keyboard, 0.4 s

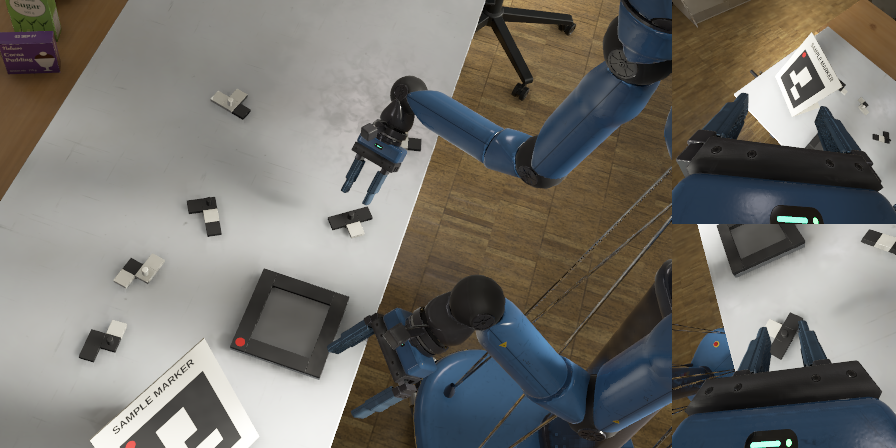R 168 1591 1050, -40 68 -61, -84 0 55, 40. L 121 1274 519, -72 64 -26, -33 0 94, 94. Base. Camera 1662, 7 85 52, 100 -8 0

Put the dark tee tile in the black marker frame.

R> a5 f26 s12 x8
